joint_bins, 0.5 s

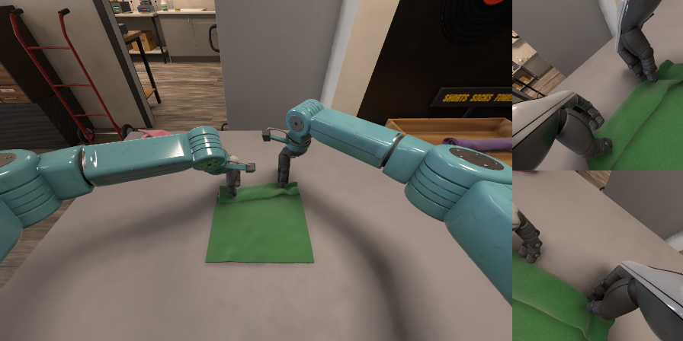R joints 91 14 -83 59 75 -79 50, 610 -79 840, -46 12 -88, 89 -3 -46, 0, tips 15 36 125, 21 50 125, 3 50 126. L joints 92 26 -91 94 53 -70 74, 584 63 845, -11 -9 -99, -99 4 10, 28, tips 15 -25 124, 21 -68 126, 4 -68 125. Torso joints 224. Base. Head 0 43. Camera 186 0 1283, 73 0 -68, 0 -100 0

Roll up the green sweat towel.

128 128 128 127 128 128 127 0 128 128 128 128 128 128 128 128 128 125 129 124 131 118 134 135 73 128 127 129 128 128 128 128 128 128 128 128 128 128 128 128
